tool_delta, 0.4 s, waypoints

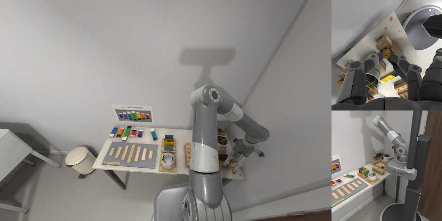R 500 773 367, 0 100 0, -69 0 -72, 16, tips 0 -21 176, 30 125 157, 0 18 178, -30 125 157. Base. Camera 922, 0 67 74, 100 0 0

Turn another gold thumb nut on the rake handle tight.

R502499498500500398499t500500500i500501499m500500501r500500500 B500500500
